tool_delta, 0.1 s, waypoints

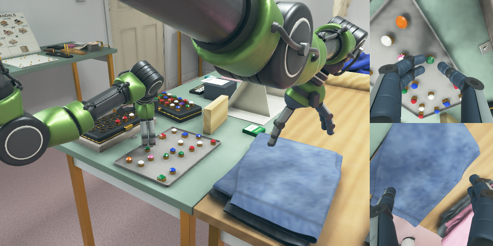R 281 343 670, 12 98 15, 97 -15 20, 126, tips 0 -75 146, 12 74 147, -12 74 147. L -124 461 862, 0 100 0, -26 0 97, 21, tips 0 20 145, 12 -18 146, -12 -19 147. Camera 503, 0 42 91, 100 1 0

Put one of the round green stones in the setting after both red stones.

R500500500 L500500508502501500500t500500500i500500500m500500500
